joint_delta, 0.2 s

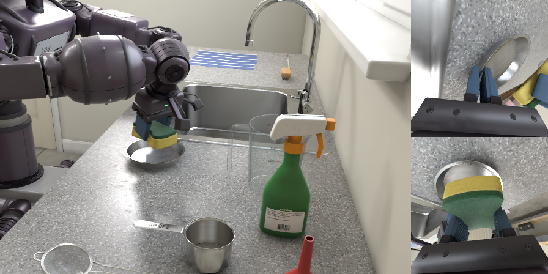R joints 86 82 -55 94 -68 99 71, 652 -355 998, -28 21 -94, -59 -80 -1, 44. L joints 106 17 -71 78 -101 56 -86, 641 -264 935, 9 -57 -82, 15 -80 58, 7. Torso joints 140. Camera 888 -1165 1362, -13 90 -41, 99 16 4

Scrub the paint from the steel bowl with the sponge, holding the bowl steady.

R501501501499501503498498 L500500500500500501500499
